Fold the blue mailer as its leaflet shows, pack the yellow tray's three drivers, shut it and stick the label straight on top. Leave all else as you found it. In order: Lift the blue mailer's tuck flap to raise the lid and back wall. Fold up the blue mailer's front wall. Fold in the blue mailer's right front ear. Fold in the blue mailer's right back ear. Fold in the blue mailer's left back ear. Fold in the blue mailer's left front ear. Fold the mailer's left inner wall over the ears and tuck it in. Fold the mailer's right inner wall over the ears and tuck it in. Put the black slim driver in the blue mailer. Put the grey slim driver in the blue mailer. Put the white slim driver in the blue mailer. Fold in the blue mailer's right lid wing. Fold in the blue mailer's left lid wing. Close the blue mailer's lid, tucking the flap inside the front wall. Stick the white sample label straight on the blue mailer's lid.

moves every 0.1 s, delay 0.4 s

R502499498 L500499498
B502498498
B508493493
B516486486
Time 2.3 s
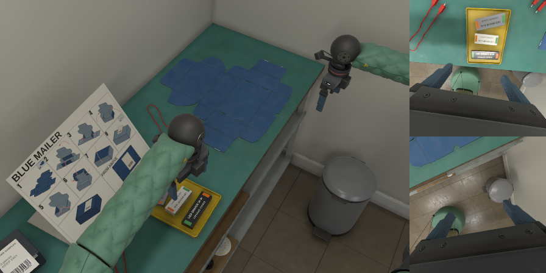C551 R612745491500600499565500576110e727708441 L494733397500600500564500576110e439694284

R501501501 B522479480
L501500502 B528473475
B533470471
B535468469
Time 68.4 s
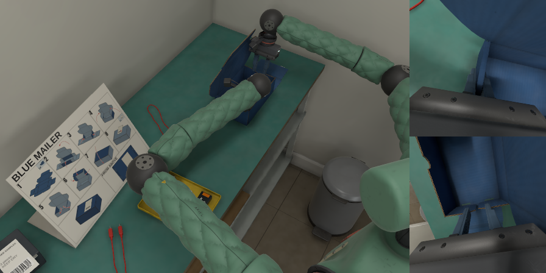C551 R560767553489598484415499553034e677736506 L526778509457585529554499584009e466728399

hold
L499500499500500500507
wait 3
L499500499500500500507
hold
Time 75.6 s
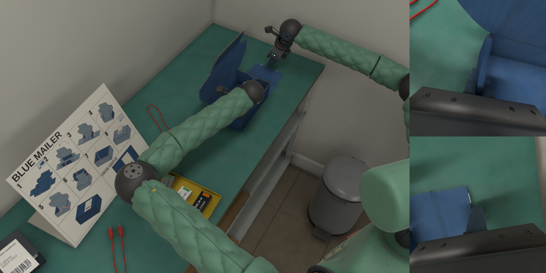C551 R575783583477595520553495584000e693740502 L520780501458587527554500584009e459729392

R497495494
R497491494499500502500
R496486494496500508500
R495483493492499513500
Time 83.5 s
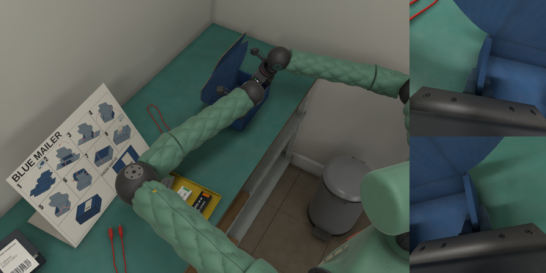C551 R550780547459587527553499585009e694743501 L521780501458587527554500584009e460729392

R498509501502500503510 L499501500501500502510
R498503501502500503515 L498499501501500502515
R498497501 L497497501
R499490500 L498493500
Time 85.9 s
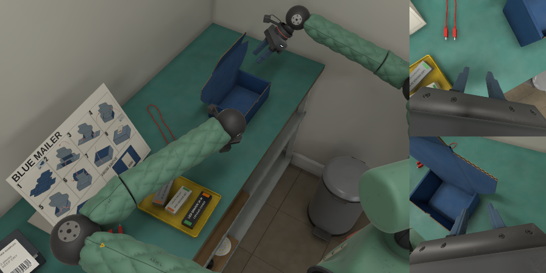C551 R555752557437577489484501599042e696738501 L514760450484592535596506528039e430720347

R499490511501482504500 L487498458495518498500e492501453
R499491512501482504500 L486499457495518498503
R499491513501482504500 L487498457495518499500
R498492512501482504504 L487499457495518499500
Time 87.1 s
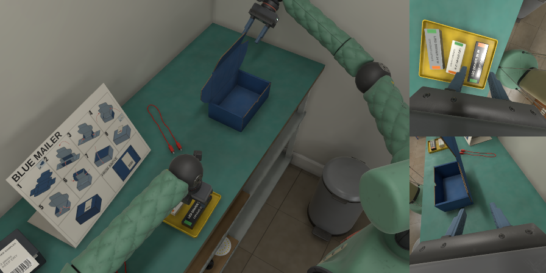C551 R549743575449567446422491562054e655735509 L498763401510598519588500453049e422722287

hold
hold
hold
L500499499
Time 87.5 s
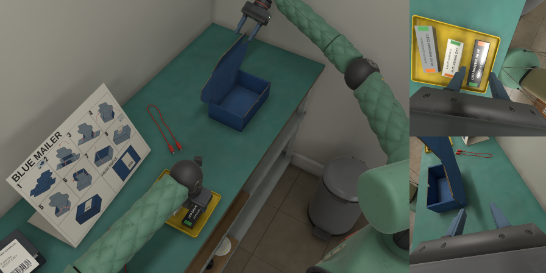C551 R543743579450567446421491561054e644731509 L499770401510598518587500451052e422724287

hold
hold
hold
hold
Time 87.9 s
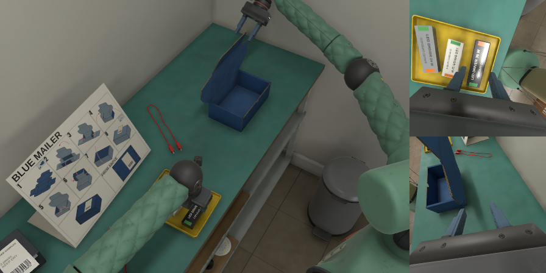C551 R542744580450568446422491561054e644731509 L498770401510598518587500451052e422725288

R501499499
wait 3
L501506501
L502514503
L502518503
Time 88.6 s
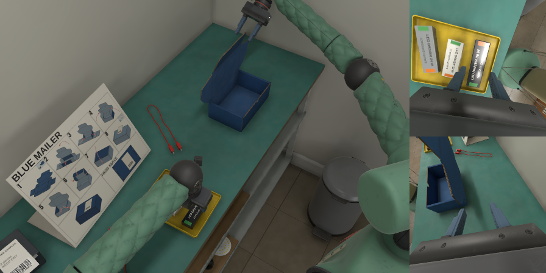C551 R543744580450568446422491561054e644731509 L498770401510598518587500451052e422725288

L502518503
L503519503
L503517503
L502511502
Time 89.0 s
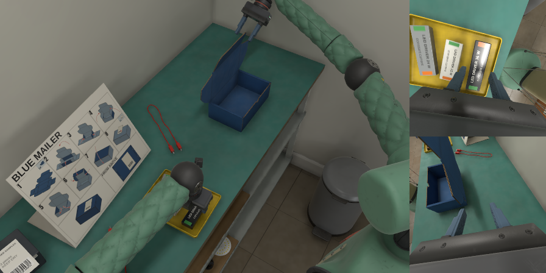C551 R543744580450568446422491561054e644731509 L499774402510598518587500451052e422726288

hold
hold
L500498498500501500460
L500499499500501500460
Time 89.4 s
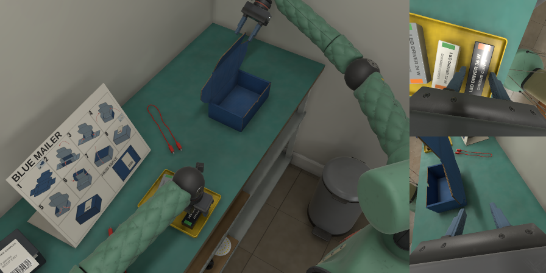C551 R543744580450568446422491561054e644731509 L500782404510598518587500451052e422730290

L500499499500500500460
L501499499500500500490
L500499499500500500490
L500499499500500500490
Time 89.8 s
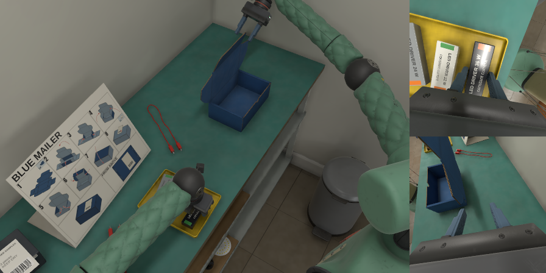C551 R543744580450568446422491561054e644731509 L500782404510598518587500451039e422731291

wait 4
L500476498
L499455497e499481502
L501448501500498500500e498476507
L503455508500495500500
L509470523500491500500
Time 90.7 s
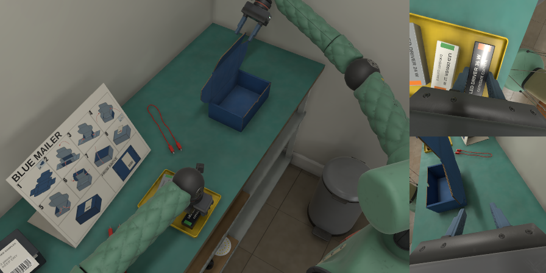C551 R543744580450568446422491561054e644731509 L500782404510598518587500451039e422731290

L513482536500487500500
L518492546500484500500
L520496549501483500500e506498565
R501498498 L521497550501482500500e509496565
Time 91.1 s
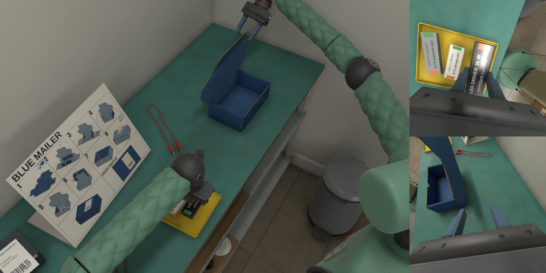C551 R543744579450568446422491561054e645731509 L500764405510598518589500454039e422722293

L520497549501482500500e512495562
L520497550501482500500e515498562
L520496550501483501500
L520497549500483500500
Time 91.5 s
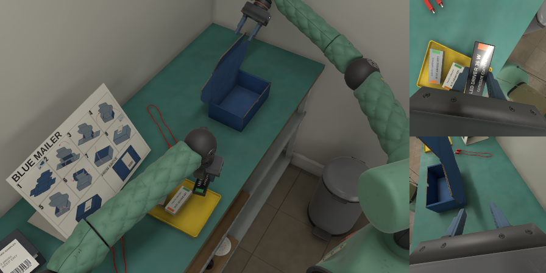C551 R543744580450568446422491561054e644730509 L505760420506598519596500471039e423719317

L519498549500482500500
L519497550501482500500
L520497549501482500500e527496552
L519497548501482500500
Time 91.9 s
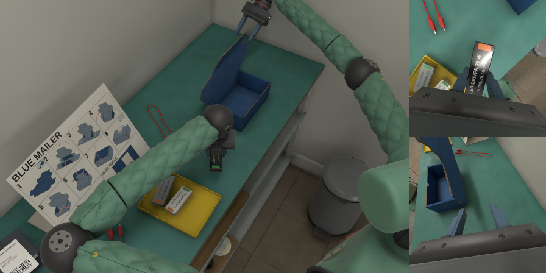C551 R543744580450567446422491561054e645731509 L515759445500598521600500500039e429716343

L519496548501483500500
L519496549501483500500
L519497549501482501500
L519497549501482501500
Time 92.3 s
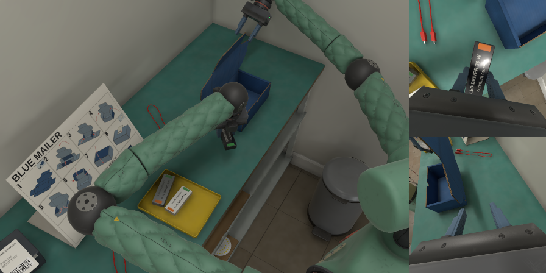C551 R543744580450567446422491561054e645731509 L524759467495598519596500527039e440714366

L519497548501483500500e541499545
L518497548501483500500e543499543
L519496549501482500500e547501543
L520498549501482500500e549503540
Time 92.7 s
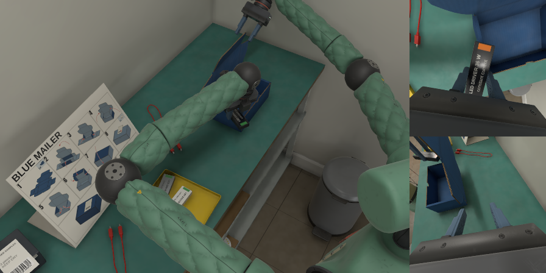C551 R543744580450567446422491561054e645731509 L532758488489598517586500551039e453713386

L518498549501483500500e552502539
L515502549501487500500e552505535
L510506545501492500500
L504505528
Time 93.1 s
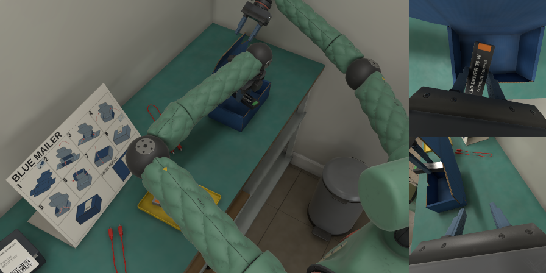C551 R543744580450568446422491561054e645731509 L541757510485598514570501572039e471711403

L500500509501499500500
hold
hold
hold
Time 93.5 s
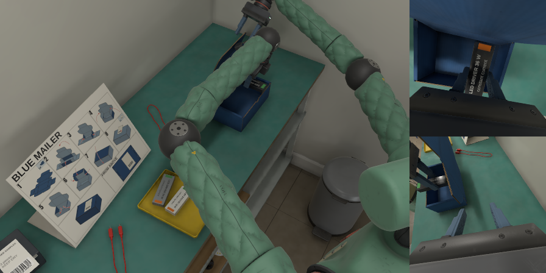C551 R543744580450567446422491561054e645731509 L548759531483598511554501584039e491711416

hold
L500498499
hold
hold
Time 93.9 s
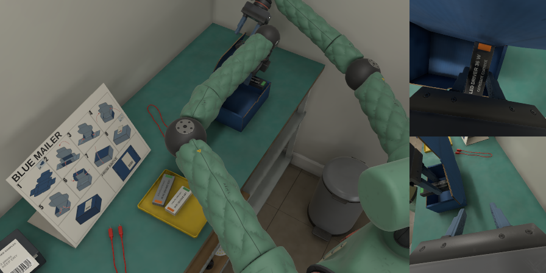C551 R543744580450568446422491561054e645731509 L548759533483598511553500585039e493711418

hold
hold
L500497498
hold
